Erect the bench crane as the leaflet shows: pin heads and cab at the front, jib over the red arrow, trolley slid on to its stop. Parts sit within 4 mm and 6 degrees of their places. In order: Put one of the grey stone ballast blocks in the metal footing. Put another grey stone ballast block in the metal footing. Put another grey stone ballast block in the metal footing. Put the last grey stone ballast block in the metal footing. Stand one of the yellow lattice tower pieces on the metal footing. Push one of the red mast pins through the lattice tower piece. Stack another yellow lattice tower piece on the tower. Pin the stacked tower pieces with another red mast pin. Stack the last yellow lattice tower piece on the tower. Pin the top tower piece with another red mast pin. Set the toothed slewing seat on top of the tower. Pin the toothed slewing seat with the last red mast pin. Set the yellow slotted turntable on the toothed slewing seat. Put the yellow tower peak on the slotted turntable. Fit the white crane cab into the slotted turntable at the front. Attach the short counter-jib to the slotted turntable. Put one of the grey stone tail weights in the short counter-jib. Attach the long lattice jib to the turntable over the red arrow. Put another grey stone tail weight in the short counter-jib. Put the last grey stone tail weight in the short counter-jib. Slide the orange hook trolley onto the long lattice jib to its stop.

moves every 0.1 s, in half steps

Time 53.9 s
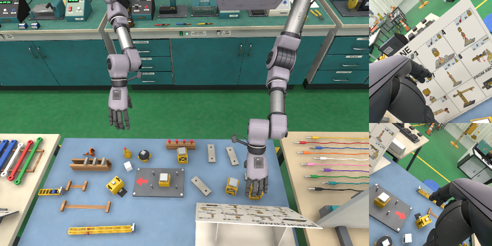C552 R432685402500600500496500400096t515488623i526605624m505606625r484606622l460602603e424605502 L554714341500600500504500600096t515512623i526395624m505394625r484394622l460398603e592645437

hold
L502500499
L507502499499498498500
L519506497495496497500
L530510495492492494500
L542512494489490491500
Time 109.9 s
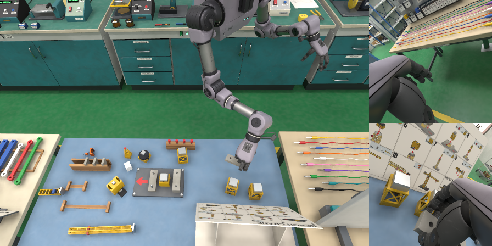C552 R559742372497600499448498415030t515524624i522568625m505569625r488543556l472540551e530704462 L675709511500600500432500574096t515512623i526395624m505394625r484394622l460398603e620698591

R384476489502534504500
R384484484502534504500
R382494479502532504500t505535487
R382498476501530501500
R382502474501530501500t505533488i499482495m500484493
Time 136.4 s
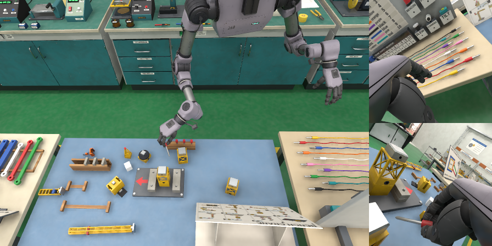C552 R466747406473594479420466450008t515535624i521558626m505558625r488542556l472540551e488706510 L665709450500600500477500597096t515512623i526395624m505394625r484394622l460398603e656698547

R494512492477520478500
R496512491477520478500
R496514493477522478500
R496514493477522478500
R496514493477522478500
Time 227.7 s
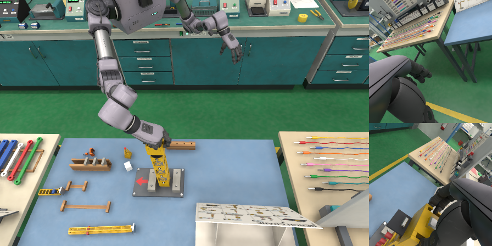C552 R466680364500600501600500498050t515515624i523580625m505579625r488543556l472540551e415661431 L558709533500600500433500574096t515512623i526395624m505394625r484394622l460398603e504698613

R500508500
R500508500
hold
R500504500t501522496
hold
R500498500
hold
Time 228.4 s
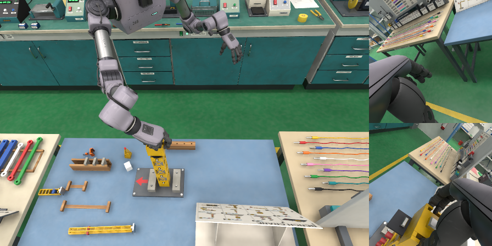C552 R466682364500600501600500498050t515515624i523580625m505579625r488543556l472540551e415662431 L558709533500600500433500574096t515512623i526395624m505394625r484394622l460398603e503698613

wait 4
R500498500t501520497i499489499m500489497
Rt501509499i500495500m500495499
Rt500499500i500501500m500500501
Rm500501500
Ri500501500
R500496500t500499500m500501500
R500480500t500498500i500502500m500502500
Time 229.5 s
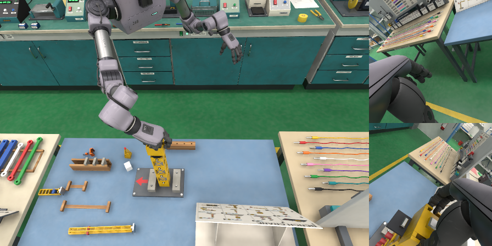C552 R466681364500600501600500498053t515513624i524582625m505581626r488543556l472540551e415662431 L558709533500600500433500574096t515512623i526395624m505394625r484394622l460398603e504698613

R497460503499498499500t501500500i500498500m500498500r501497510l501497509
R488442516498498496500i500499500m500499500
R474436533498498496500t501510499i500495500m500495499r500498507l500498506
R452470554500498497500t501519497i499492499m500492498r500500499l500501499
R434512570500496497500t501524495i499488498m500488497r500500497l500500497
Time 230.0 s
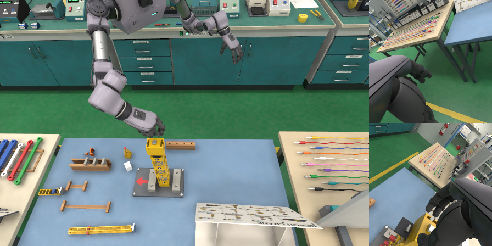C552 R460671372504600499600496500034t516526623i523575625m505575624r489540564l473538557e407664431 L558709533500600500433500574096t515512623i526395624m505394625r484394622l460398603e504698613

R423546571t499495501i500499500m500500501r500500502l500500501
R421562561i500504501r500500503
R427576546504500501500
R432586538506502503500l500500501
R437596529
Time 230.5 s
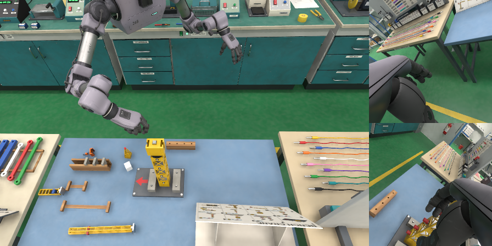C552 R442688385503600500600497500044t515517624i523577625m505577625r489540566l473538559e372672439 L558709533500600500433500574096t515512623i526395624m505394625r484394622l460398603e504698613

R443600523503502503500
R448600517501504501500
R450604516501504501500
R452602516500504500500
R452604516499504501500
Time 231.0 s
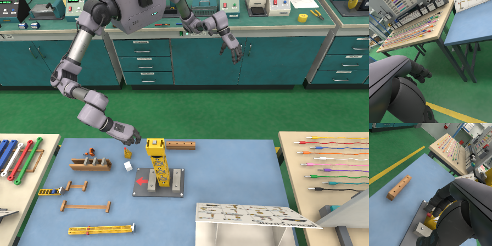C552 R429714390502600501600498497045t515517624i523577625m505577625r489540566l473538559e353672449 L558709533500600500433500574096t515512623i526395624m505394625r484394622l460398603e504698613

R451602517499506501500
R451602517500506503500
R451600517500506500500
R451598520500504500500
R455588521499504501500
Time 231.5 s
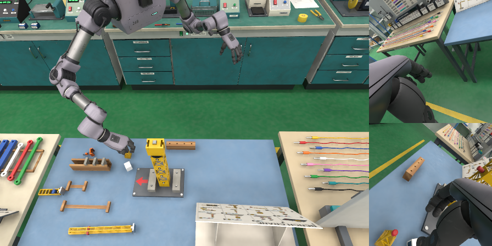C552 R416740395501600501600499492045t515517624i523577625m505577625r489540566l473538559e346675458 L558709533500600500433500574096t515512623i526395624m505394625r484394622l460398603e504698613

R464576518499504501500
R475558512497504500500
R482540508
R490520505500502500500
hold
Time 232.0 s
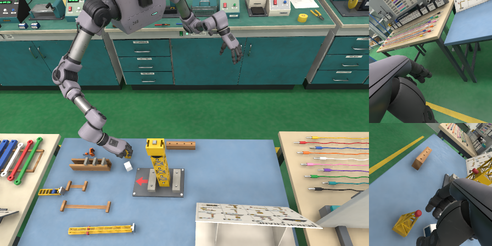C552 R411752398500600500599500489045t515517624i523577625m505577625r489540566l473538559e346679464 L558709533500600500433500574096t515512623i526395624m505394625r484394622l460398603e504698613

hold
hold
R502512507
R503528517
R507542525
R507548528
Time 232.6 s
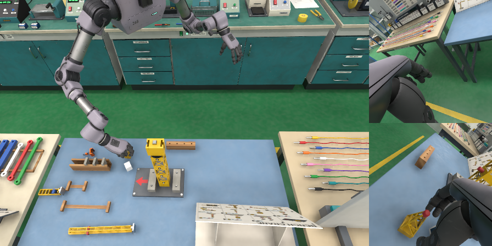C552 R411757400500600500599500489045t515517624i523577625m505577625r489540566l473538559e348682466 L558709533500600500433500574096t515512623i526395624m505394625r484394622l460398603e503699613

R505548521
R502542513t500503500i500498500m500498500
R502534504499500501500t500506500i499494500m500494500
R500526500t500509500i499491500m500491500
R500516500t500511500i499490500m500490500
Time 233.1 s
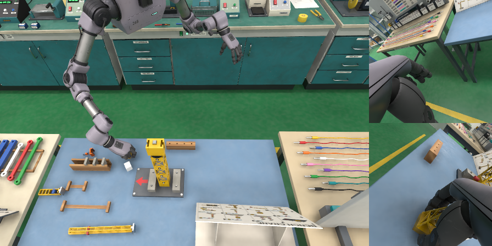C552 R412767404500600500599500489034t515522624i523571626m505571626r489540566l473538559e353688470 L558709533500600500433500574096t515512623i526395624m505394625r484394622l460398603e503699613

Rt500504500i499494500m500494500
Rt501503499i500498499m500498499
Rt501512496i500494498m500495497r500500498l500500498
Rt502521494i499491497m500491496r500500497
Rt502523493i499489497m500490496l500500497
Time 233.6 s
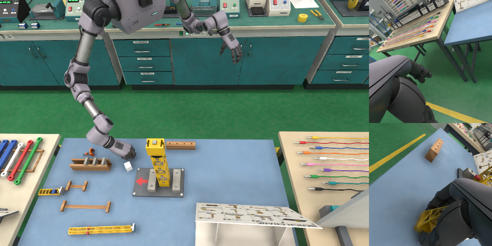C552 R412767403500600499599500489027t515525624i522568625m505567625r489540564l473538558e354689470 L558709533500600500433500574096t515512623i526395624m505394625r484394622l460398603e503698613

Ri499488497m500489496r500500497
Rr500500497l500500498
R500496500l500500498
R503480500r500500497l500500498
R504460498
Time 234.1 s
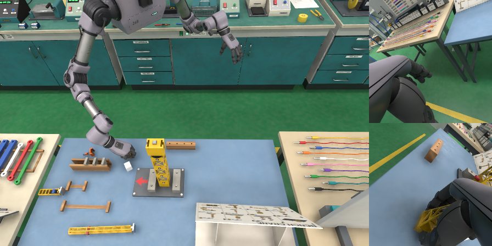C552 R412766404500600500599500489026t514526624i522567625m505567625r489540560l473538555e353688470 L558709533500600500433500574096t515512623i526395624m505394625r484394622l460398603e504698613

R510434493r500501497l500501498
R519416485503498500500
R533402479503496500500
R542400473501496501500r500501499l500501498
R546398472
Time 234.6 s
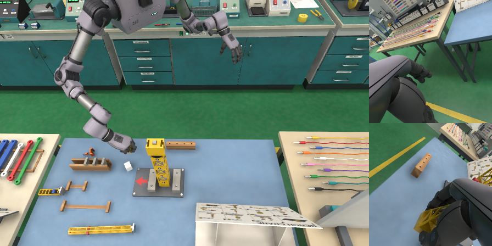C552 R418745400499600500600501491026t514526624i522567625m505567625r488542557l473539552e348680463 L558709533500600500433500574096t515512623i526395624m505394625r484394622l460398603e504698613

R547398470500498500500
R549398471501496499500
R547398473
R546398474500498500500
R543398474499498501500
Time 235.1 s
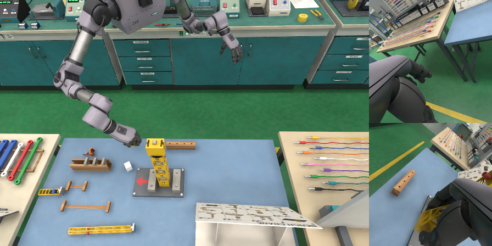C552 R430718393499600500600501493026t514526624i522567625m505567625r488542557l472539551e354676453 L558709533500600500433500574096t515512623i526395624m505394625r484394622l460398603e503699613

R543398474500498500500
R544394476499498499500
R544396476499498499500
R544398476
R547400473501498499500
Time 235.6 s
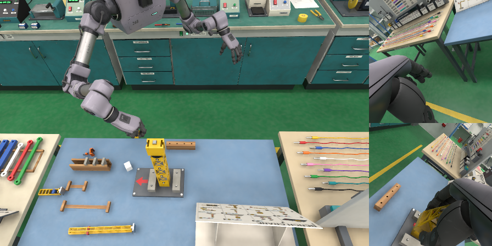C552 R441692386500600499600500495026t514526624i522567625m505567625r488542557l472539551e369674442 L558709533500600500433500574096t515512623i526395624m505394625r484394622l460398603e503699613

R551402469500498497500
R555408461
R559414451
R563424441
R563438433
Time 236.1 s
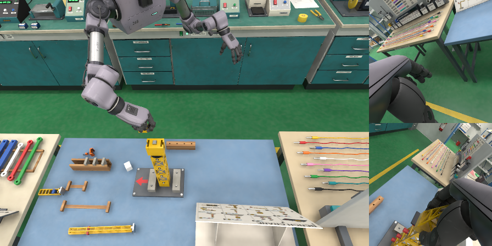C552 R455669375501600500600499496026t514526624i522567625m505567625r488542557l472539551e399667431 L558709533500600500433500574096t515512623i526395624m505394625r484394622l460398603e503699613

R556472434
R548502443500500503500
R529528466
R511534485
R498528496
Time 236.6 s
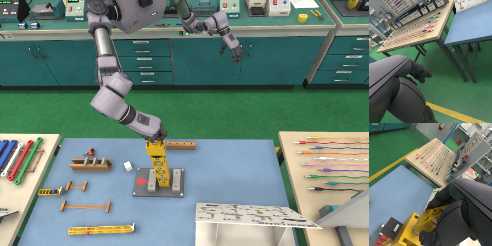C552 R465669364500600501600500496026t514526624i522567625m505567625r488542557l472539551e416656429 L558709533500600500433500574096t515512623i526395624m505394625r484394622l460398603e503699613

hold
hold
hold
hold
R500504500
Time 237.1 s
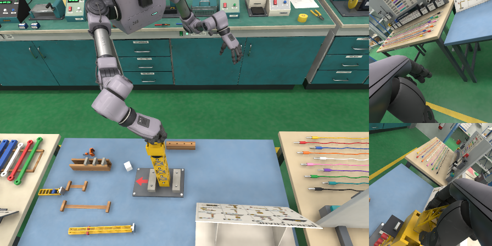C552 R465670363500600500600500496026t514526624i522567625m505567625r488542557l472539551e416657429 L558709533500600500433500574096t515512623i526395624m505394625r484394622l460398603e504698613

R500506500
R501508501
R501508501
R500508500500500497500
R500510500
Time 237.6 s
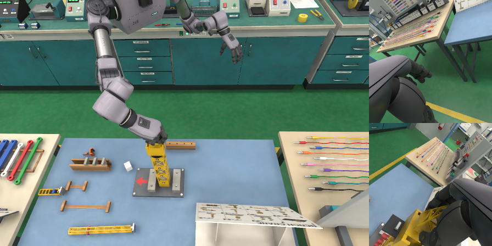C552 R465672363501600500600499496026t514526624i522567625m505567625r488542557l472539551e415658429 L558709533500600500433500574096t515512623i526395624m505394625r484394622l460398603e504698613

R500510500
R500510500
R500510500
R500510500
R500510500
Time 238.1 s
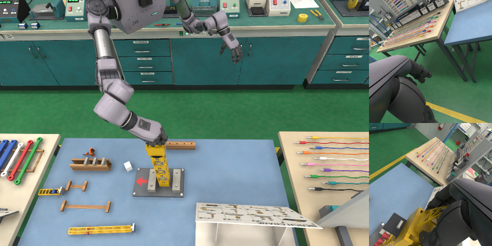C552 R465675364501600500600499496026t514526624i522567625m505567625r488542557l472539551e414660430 L558709533500600500433500574096t515512623i526395624m505394625r484394622l460398603e504698613

R500510500
R500510500
R500508500
R500508500
hold
R499500501
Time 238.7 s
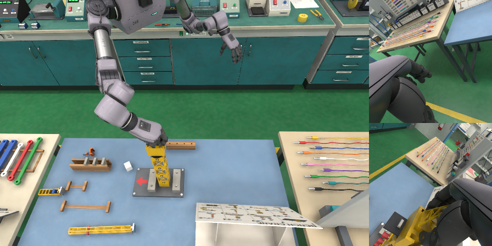C552 R465676363501600500600499496026t514526624i522567625m505567625r488542557l472539551e414660430 L558709533500600500433500574096t515512623i526395624m505394625r484394622l460398603e503698613

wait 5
R500500500t502514497i499492498m500493498r500501499l500501500
Rt500503500i500498500m500498500r500501500l500501500
Rt500499500i500501500m500501500r500499500l500499500
R500500500r500499501l500499500
Ri500501500m500501500
R500496500t500499500i500501500m500501500
R500480500t500497500i500504500m500504500
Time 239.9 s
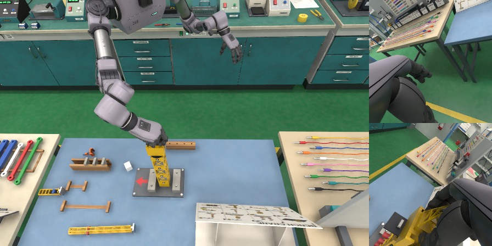C552 R465676364501600500600499496031t514523624i522569626m505569625r488542557l473539551e414660430 L558709533500600500433500574096t515512623i526395624m505394625r484394622l460398603e504698613

R500460497500502500500t500498500i500502500m500502500r500500501l500500501
R498444490499504501500t500496500i500504500m500504500r500499503l500499503
R495442479497508500500t501494500i501506500m500506500r500499505l500499505
R486456454493516502500r500499506l500499505
R471484437490526502500r500499505l500499505
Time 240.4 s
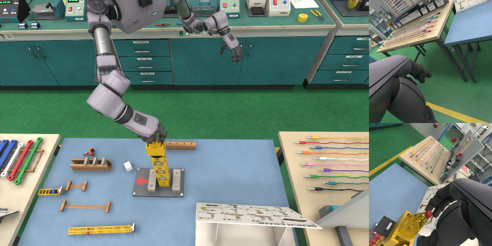C552 R464664359501600498599499490045t515517624i523577626m505577625r489541562l473538556e417652427 L558709533500600500433500574096t515512623i526395624m505394625r484394622l460398603e504698613

R453524445487532505500r500499504
R436562463488534507500l500500502
R427588484489532509500
R429590497489530509500
R430592508489530509500
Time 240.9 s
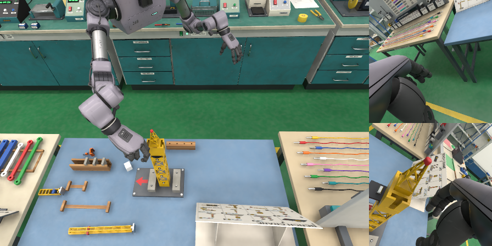C552 R448678350493599489593503462047t515516624i523578626m505578625r489540566l473537559e404664430 L558709533500600500433500574096t515512623i526395624m505394625r484394622l460398603e504698613

R433592516489530509500
R439594528489528509500
R446594534488526510500
R453596544488526510500
R456600550489526512500
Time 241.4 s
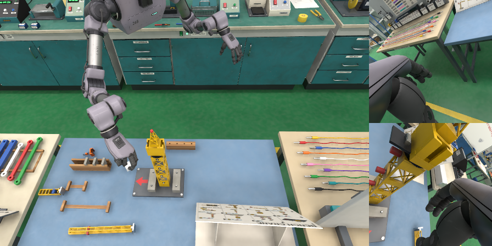C552 R432702357481596482580505440047t515516624i523578626m505578625r489540566l473537559e385683445 L558709533500600500433500574096t515512623i526395624m505394625r484394622l460398603e504698613

R462598552489524512500
R465596552488524510500
R462596552488524510500
R459596552488524510500
R459596552488522510500
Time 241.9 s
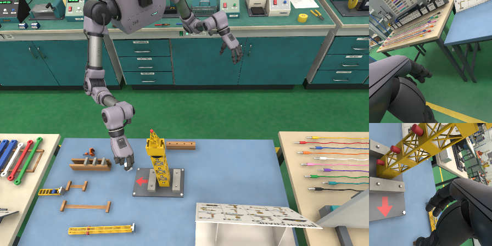C552 R422727371467592478564504423047t515516624i523578626m505578625r489540566l473538559e377696465 L558709533500600500433500574096t515512623i526395624m505394625r484394622l460398603e504698613

R461592554488522510500
R464584551489520509500
R468574544490518507500
R476556532492514506500
R484538520493508504500
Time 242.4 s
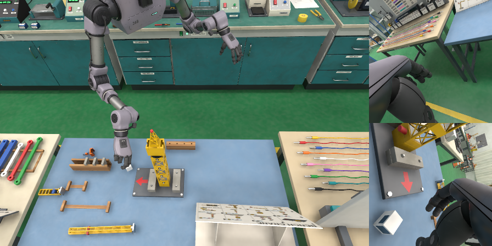C552 R413747382457587476550501413047t515516624i523578626m505578625r489540566l473537559e376703482 L558709533500600500433500574096t515512623i526395624m505394625r484394622l460398603e504698613

R492518509497504503500
hold
R500500500
hold
hold
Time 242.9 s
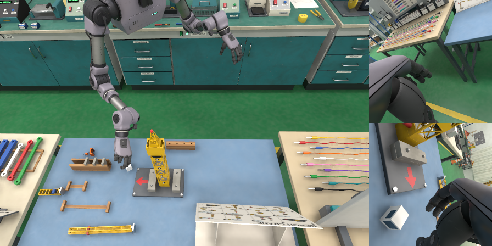C552 R412749384456586476549501413047t515516624i523578626m505578625r489540566l473538559e376704484 L558709533500600500433500574096t515512623i526395624m505394625r484394622l460398603e503698613

hold
R506512503
R511526505
R519542509500500497500
R522548509
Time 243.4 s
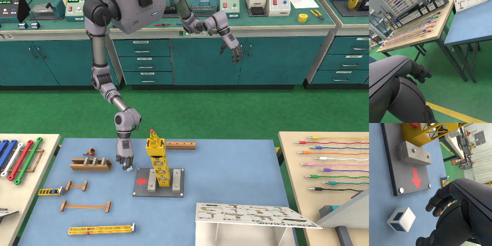C552 R414754385456587476548500413047t515516624i523578626m505578625r489540566l473538559e379705485 L558709533500600500433500574096t515512623i526395624m505394625r484394622l460398603e503698613

R516546507
R510540504t500502500i500498500m500498500
R503534503t500505500i499494500m500495500
R501526501t500508500i499491500m500491500
R500514500t500510500i499490500m500490500
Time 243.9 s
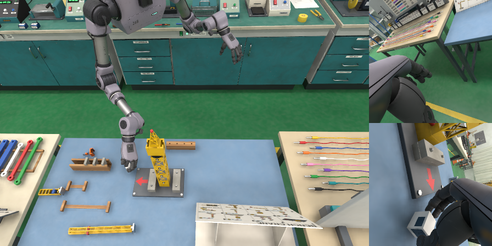C552 R416764386456587476548500413037t515520624i523572626m505573625r489540566l473538559e384706486 L558709533500600500433500574096t515512623i526395624m505394625r484394622l460398603e503699613

Rt500509500i499494500m500495500
Rt500499500i500498500m500499500
Rt501508498i500495498m500496498r500500499l500500499
Rt502516495i499491497m500492496r500500497l500500498
Rt502523494i499489497m500490496l500500497
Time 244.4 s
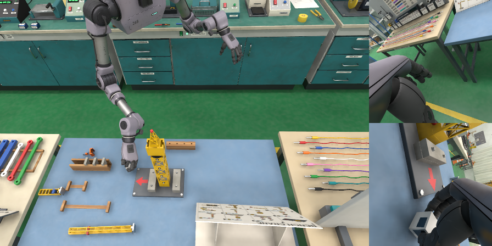C552 R416764386457587476549500413029t515523624i522568625m505568625r489540565l473538558e384706486 L558709533500600500433500574096t515512623i526395624m505394625r484394622l460398603e504698613

Rt502522494r500500497
Rt502522494i499488497m500490497r500500497l500500498
R500496500l500500498
R500482500r500500497l500500498
R501462499
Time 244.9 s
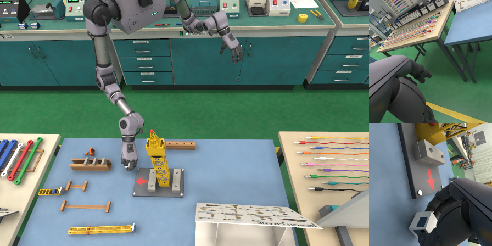C552 R416762386457587476549500413029t515524624i522567625m505567625r489540560l473538554e384706486 L558709533500600500433500574096t515512623i526395624m505394625r484394622l460398603e504698613

R507436498499492501500r500501497l500501498
R516418501499484501500
R524406503500478500500
R535398503500474500500r500501499l500501498
R541396503500470500500
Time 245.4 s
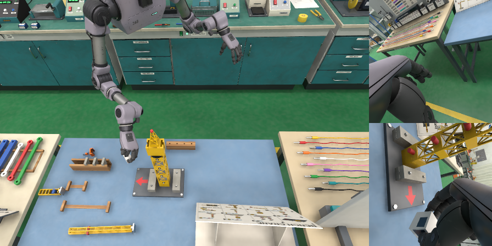C552 R422740386461586468563499422028t515524624i522567625m505567625r488541557l473539552e379705486 L558709533500600500433500574096t515512623i526395624m505394625r484394622l460398603e504698613

R541400503500470500500
R540398504500470500500r500501499l500501499
R540398504500472500500
R541398503500472500500
R541398503500470500500
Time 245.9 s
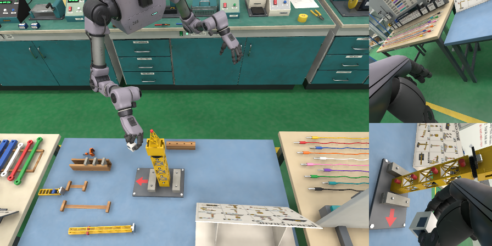C552 R433713387471586458581499441028t515524624i522567625m505567625r488542556l472540550e379702478 L558709533500600500433500574096t515512623i526395624m505394625r484394622l460398603e504698613

R541396506500470500500
R541400506500470500500
R547402500500470500500
R552402494500470500500
R559410484500470500500
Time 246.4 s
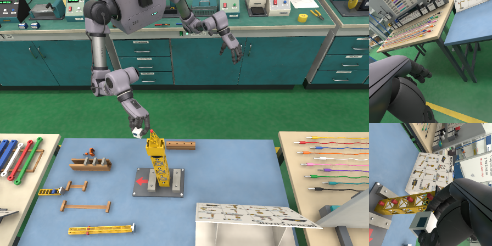C552 R446688387483585451594499465028t515524624i522567625m505567625r488542556l472540550e386697463 L558709533500600500433500574096t515512623i526395624m505394625r484394622l460398603e503699613

R569416476501468499500
R573426469501468499500
R574436465501470499500
R562472457501472501500
R547508453503476503500
